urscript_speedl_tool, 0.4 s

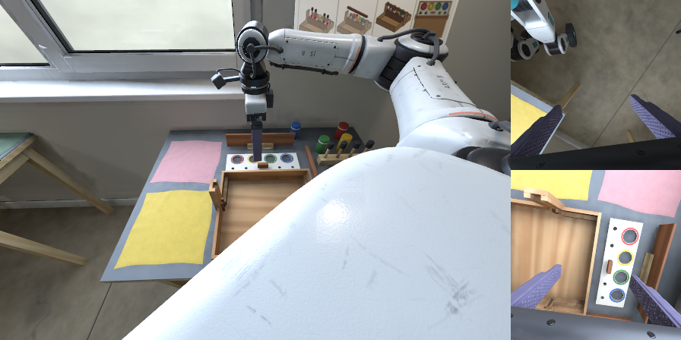R 4 357 416, 3 100 -1, -4 1 100, 128. L -457 288 -124, 0 100 0, -74 0 -67, 128. Base. Head -42 50. Camera 551, 0 77 64, 100 0 0

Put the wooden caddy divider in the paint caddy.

speedl(in_tool([0.072, 0.004, 0.033, -0.01, -0.02, 0.00]), a=5) # right
rq_move(0) # right
speedl(in_tool([0.000, 0.000, 0.000, 0.00, 0.00, 0.00]), a=5) # left
rq_move(0) # left
set_base([0.000, 0.000, 0.000])
set_head([0.00, 0.00])
